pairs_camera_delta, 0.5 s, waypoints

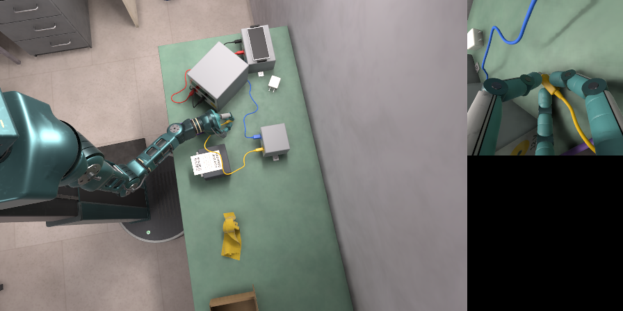R -19 -147 1287, 66 -15 74, -63 42 65, 13, tips 0 -14 152, 13 8 152, -13 8 152. Base. Camera 1253, 0 -19 -98

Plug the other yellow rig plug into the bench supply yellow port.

position x=+0 y=+1 z=+3 grip=-13 thumb thumb_x=+0 thumb_y=+7 thumb_z=-2 index index_x=-12 index_y=-7 index_z=-7 middle middle_x=+12 middle_y=-7 middle_z=-7 | base forward=+0 left=+0 turn_left=+0.0
